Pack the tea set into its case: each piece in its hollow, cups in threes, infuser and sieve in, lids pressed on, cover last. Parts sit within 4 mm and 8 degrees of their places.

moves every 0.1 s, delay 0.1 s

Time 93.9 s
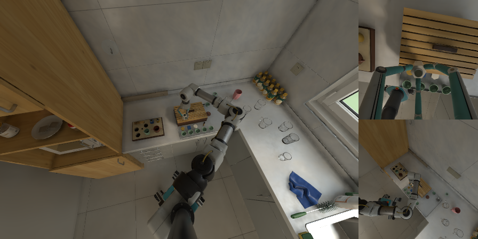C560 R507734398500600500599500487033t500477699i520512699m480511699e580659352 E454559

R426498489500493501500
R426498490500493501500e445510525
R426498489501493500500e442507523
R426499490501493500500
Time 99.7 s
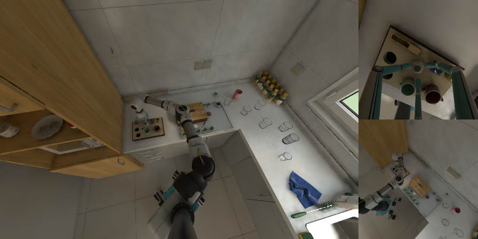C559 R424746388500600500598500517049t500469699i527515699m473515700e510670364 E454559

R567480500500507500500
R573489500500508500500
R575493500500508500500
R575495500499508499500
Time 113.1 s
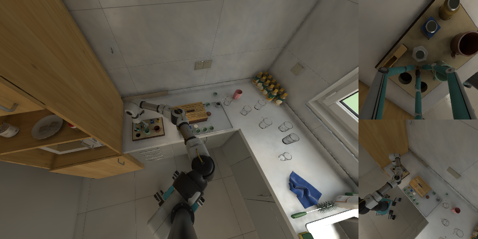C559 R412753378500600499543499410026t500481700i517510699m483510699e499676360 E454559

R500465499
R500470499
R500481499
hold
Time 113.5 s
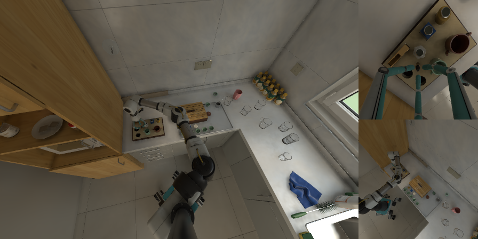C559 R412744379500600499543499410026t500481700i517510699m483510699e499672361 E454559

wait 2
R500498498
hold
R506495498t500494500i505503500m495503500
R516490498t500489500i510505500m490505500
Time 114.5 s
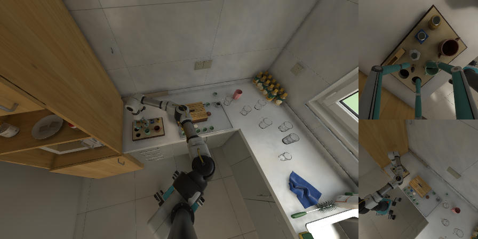C559 R422741379500600499543499410058t500464700i530518699m469518700e513671365 E454559

R572497499e570496507
R573498499
R573498499
R573499498
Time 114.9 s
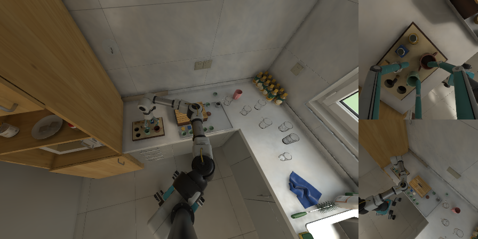C559 R447740379500600500543500410060t500464700i531518699m469518699e535670366 E454559

R573498498
R573498498
R573498499500500499500
R573498499
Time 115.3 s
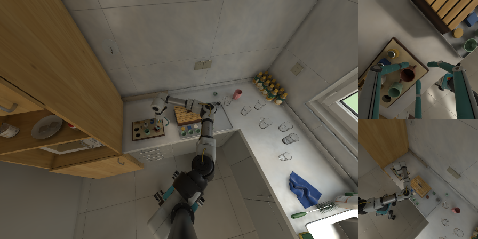C559 R467740379500600499543500410060t500464700i531518699m469518699e557667362 E454559

R572498499
R573498499
R573498499
R573498499
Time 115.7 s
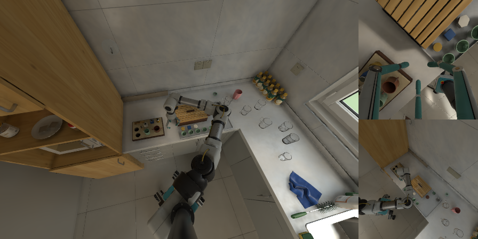C559 R490740379500600500543500410060t500464700i531518699m469518699e578662354 E454559

R573498498
R573498498
R572498499
R572498499e545473455
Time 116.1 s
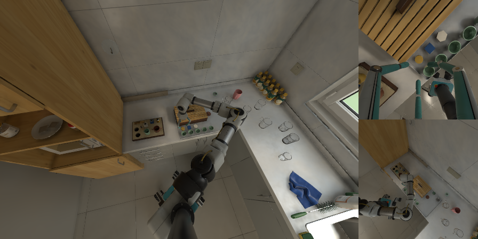C559 R512740379500600500543500410060t500464700i531518699m469518699e594654341 E454559

R573498499e542476453
R573498499e536477454
R573498499e533476453
R573499499e529478454
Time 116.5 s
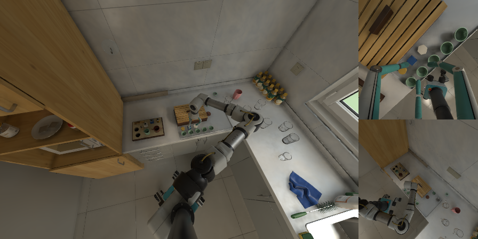C559 R535740380500600499543499410060t500464700i531518699m469518699e606646327 E454559

R573499499501500500500e525480455
R573501499e522483457
R571506499e518487462
R567513499e513494471
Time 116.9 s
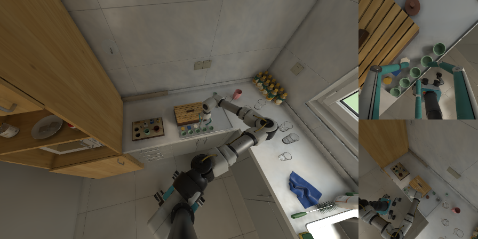C559 R558740380500600500543500410060t500464700i531518699m469518699e614640313 E454559

R557520499
R541525499
R524522499
R511515499
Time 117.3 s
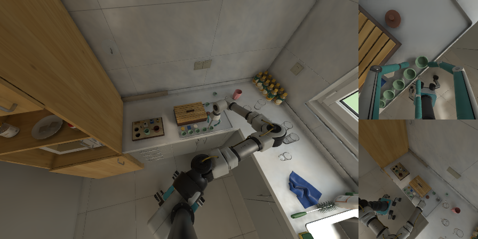C559 R575747380500600500543500410060t500464700i531518699m469518699e616639308 E454559

hold
hold
hold
hold
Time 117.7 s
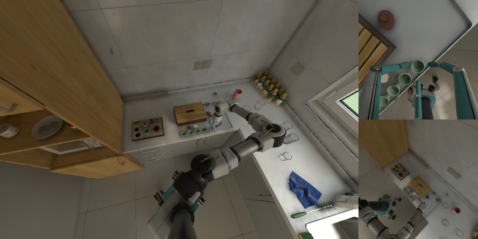C559 R577750380500600500543500410060t500464700i531518699m469518699e616639308 E454559

hold
hold
R498498499
hold
R498498500
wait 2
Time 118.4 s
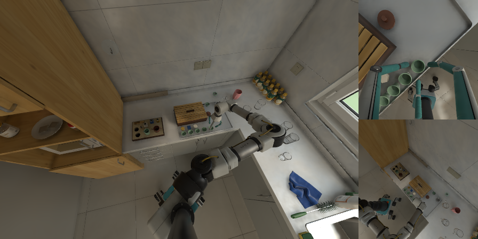C559 R577750380500600500543500410060t500464700i531518699m469518699e616639308 E454559

R499499499
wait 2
R499510499t500501500i499499500m501499500
R499520499
R500526499
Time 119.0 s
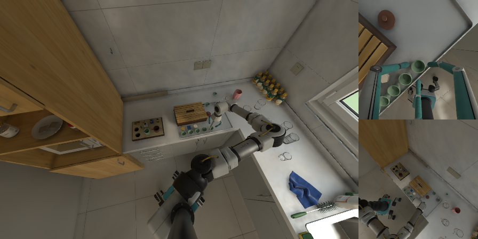C559 R576751380500600500543500410059t500464700i531518699m469518699e615640310 E454559

R500524499
R500515499
hold
hold
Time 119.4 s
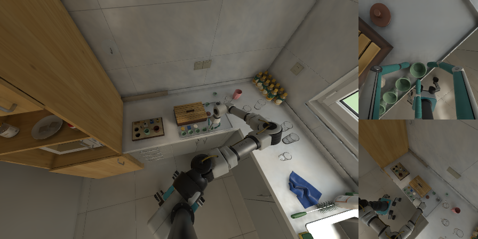C559 R577758380500600500543500410058t500464700i531518699m469518700e614641312 E454559

R499500498
hold
hold
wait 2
Rt500505500i496498500m504498500
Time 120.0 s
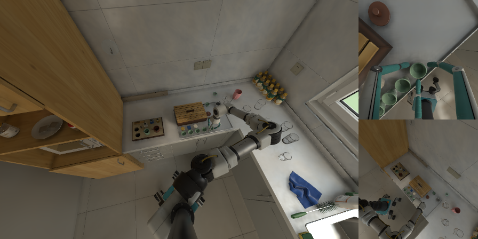C559 R577759380500600500543500410058t500464700i531518699m469518700e614641312 E454559

hold
Rt500505500i496498500m504498500
Rt500506500i496498500m504497500
Rt500506500i496498500m504497500
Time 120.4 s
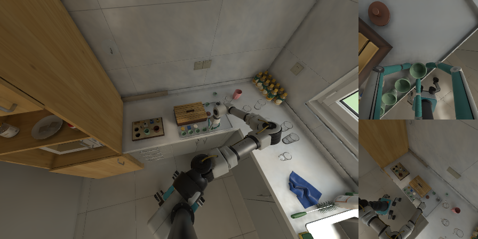C559 R577759380500600500543500410046t500471700i526515699m474515700e614641312 E454559

Rt500506500i496498500m504497500
Rt500503499i497498499m503498499
Rt500506498i492495498m508495498
Rt500510497i487491496m514492496
Rt500511497i486491496m515492496
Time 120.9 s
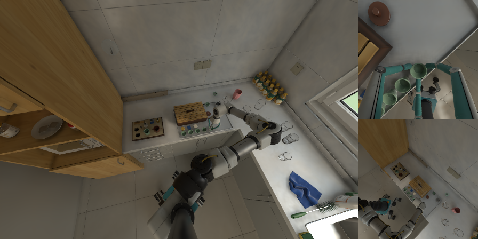C559 R577759380500600500543500410042t500474699i524515699m476514700e614641312 E454559

R499494499t500511497
R499485499e502502496
R491474498
R478466497
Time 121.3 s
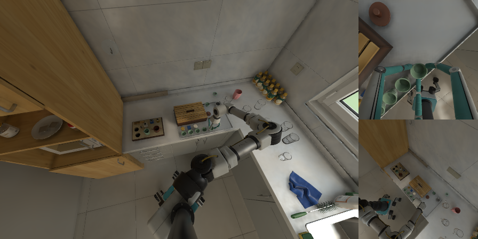C559 R576757380500600500543500410041t500475699i524514699m477514700e615641310 E454559

R461464496
R446470494500501500500
R435478493e489508525
R430486492e486512531
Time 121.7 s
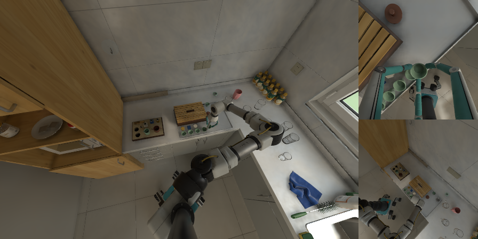C559 R565747379500600501543500410041t500475699i524514699m477514700e614640313 E454559

R427490492499501500500e482515537
R426493491e478518541
R426494491e476520542
R426494491500501500500e472522543
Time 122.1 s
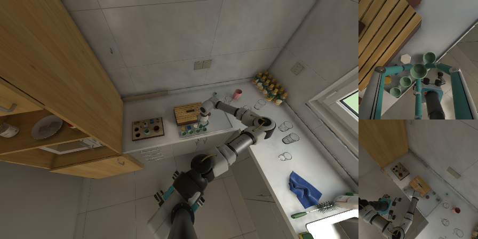C559 R542744377500600500542500409041t500475699i524514699m477514700e608645325 E454559

R426494491
R426494491
R426494491500501500500t500510498i485492496m513491496
R426494491
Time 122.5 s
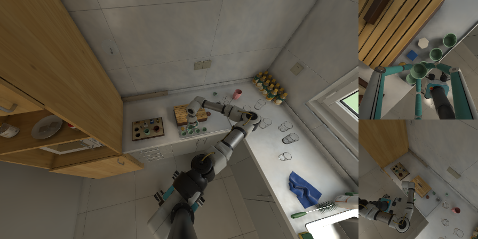C559 R516743374500600500541500409041t500475699i524514699m477514700e596653340 E454559

R427495491500502501500
R427495491
R427494491
R426494491501501500500
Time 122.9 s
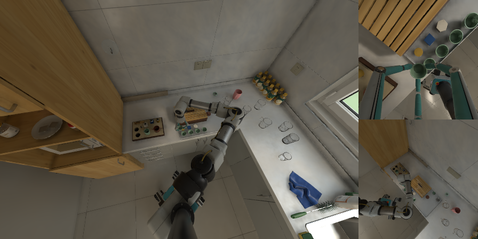C559 R496742372500600499540500408041t500474699i523515699m476513700e580661353 E454559

R426494491
R426494490e433514527
R427494490501501500500i487491496m515492495e433511523
R427494491
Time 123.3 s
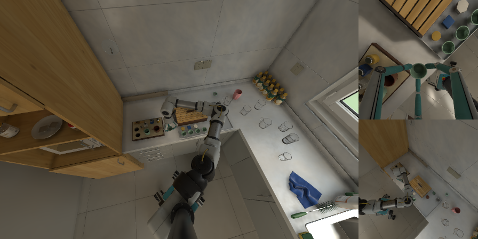C559 R473740369500600500539500408041t500474699i523515699m476513700e558667362 E454559

R427494491
R427494491500501501500
R427495490
R427494491501501501500
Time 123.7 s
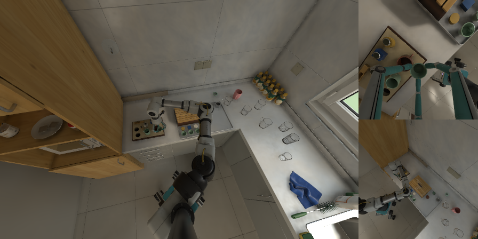C559 R451739367500600500538500408041t500474699i524514699m477513699e536669366 E454559

R427495491501501500500i486493496m513492496
R427495491
R427499490501501501500
R428504491501501501500
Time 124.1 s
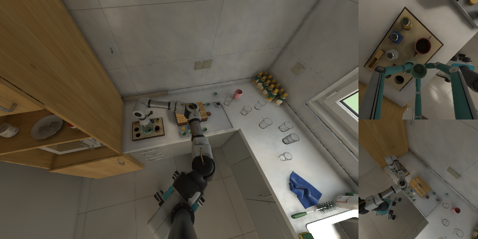C559 R428737365501600500537500407041t500474699i524514699m477513699e513670364 E454559

R435514491
R445524492501501501500
R460530494
R476531496501501501500
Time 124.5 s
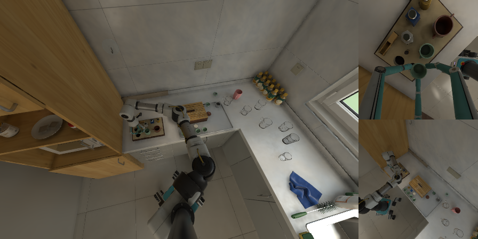C559 R408742363501600500536500407041t500474699i524514699m477513699e496672359 E454559

R488524498
R496514499
hold
R500501498
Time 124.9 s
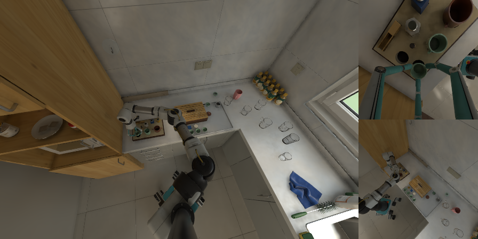C559 R404750363500600500536500407041t500474699i524514699m477513699e493675358 E454559

R501500498500500500500
hold
hold
hold
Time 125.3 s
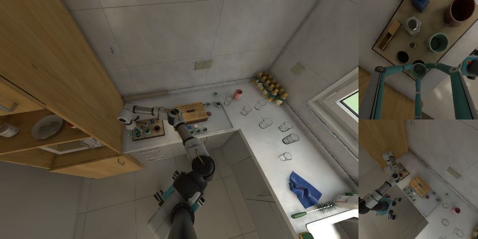C559 R404750362500600500536500407041t500474699i524514699m477513699e493675358 E454559

hold
R501498498i486491496m514493496
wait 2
R501499498
hold
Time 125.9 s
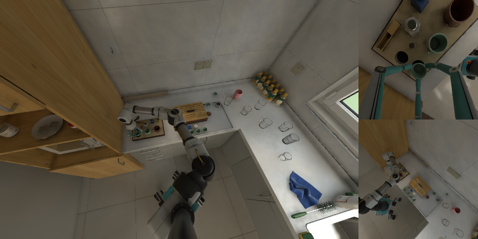C559 R404750362500600500536500407041t500474699i524514699m477514699e493675358 E454559

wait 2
R500500499
R500502499499500500500
R499503499
R499504499
R500509499
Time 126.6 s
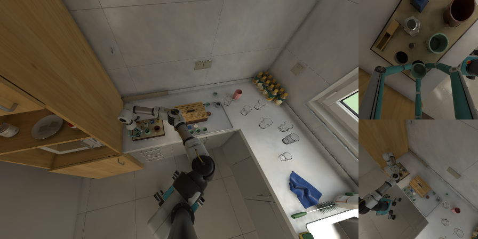C559 R404751362500600499536499407041t500474699i524514699m477514699e493676357 E454559

R500514499
R501516499
R500513499
hold
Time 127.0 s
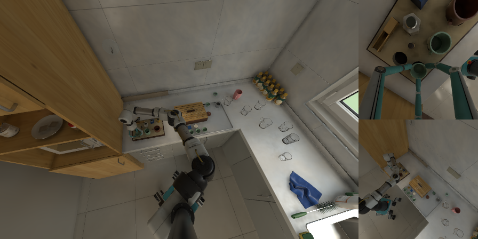C559 R404756362500600499536499407041t500474699i524514699m477514699e493678357 E454559

hold
hold
hold
R500500499t500507498i489494497m510494497
Rt500503499i496498499m503498499
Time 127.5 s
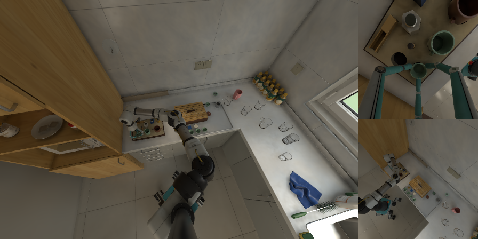C559 R404757363500600499536499407041t500474699i524514699m477514699e493678357 E454559

Rt500499500i501500500m499500500
Rt500499500i501501500m499501500
Rt500498500i502501500m499501500
Rt500497500i502501500m499501500
Rt500493500i505503500m495503500
Rt500489500i509505500m492505500
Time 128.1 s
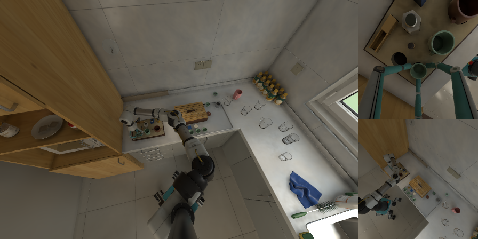C559 R404757363500600499536499407046t500471699i526515699m475515699e493678357 E454559

Rt500490500i509505500m491505500
Rt500493500i508504500m493504500
R501497498t500498501i505502501
R501486498t500502501
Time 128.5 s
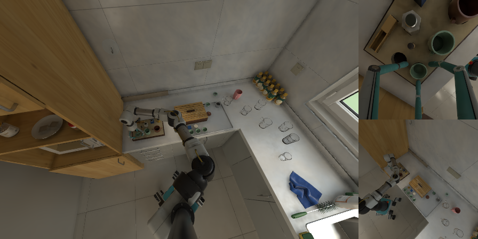C559 R404757363500600499536499407067t500460699i535520699m466520699e493678357 E454559

R504472499t500503500i501501501m500500501
R513458500i497498500m503498500
R527451501t500501500i495497500
R544456502500499500500m503498500
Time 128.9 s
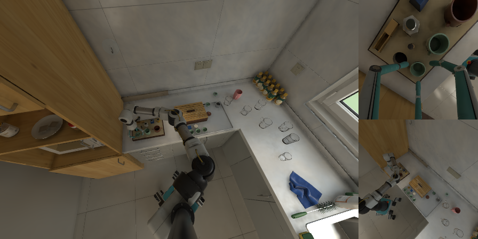C559 R406749363500600499536500407066t500462699i535520700m466520699e497674359 E454559

R557467504
R566481504500499499500
R570491505500499499500
R572498504
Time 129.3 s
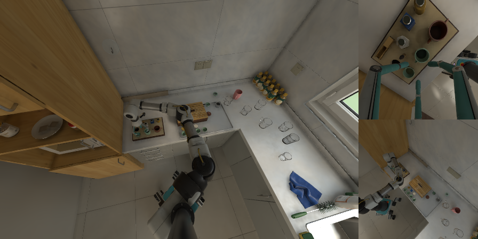C559 R423740364499600500536500407062t500463700i533518700m468518700e516671365 E454559

R572500504500499499500
R573502504499498499500
R573503504
R572503505
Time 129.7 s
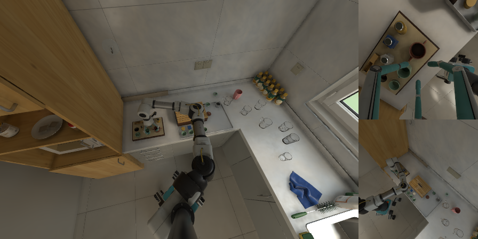C559 R446740366500600500538500407062t500463700i533518700m468518700e538670366 E454559

R572503504500499499500
R572502504
R572502504500499500500
R572502505
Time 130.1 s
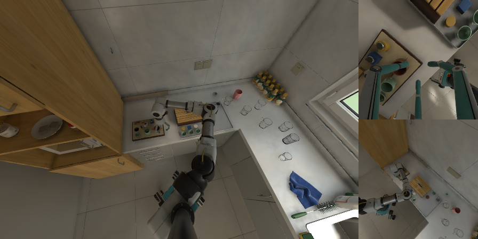C559 R468741368500600500539500408062t500463700i533518700m468518700e560667362 E454559

R572503505500499500500
R572503505
R573503504500498499500
R572502505
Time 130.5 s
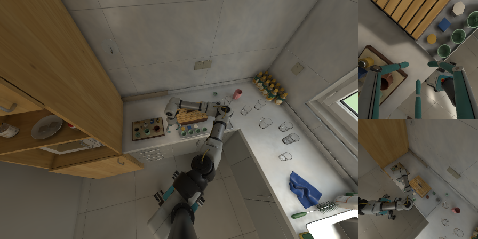C559 R491743370499600500540501408062t500463700i533518700m468518700e581661352 E454559

R572502504
R572502505
R572503504500499500500
R573502505e541473455
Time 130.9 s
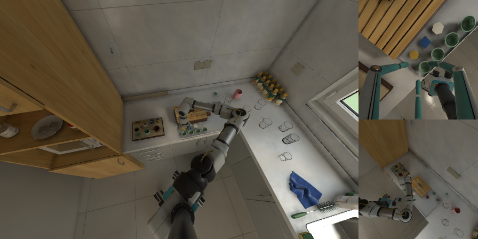C559 R513744372500600500541500409061t500463700i532518700m468518700e597652339 E454559

R573503505500499500500
R572502505500499500500
R572503504
R571503504500499500500
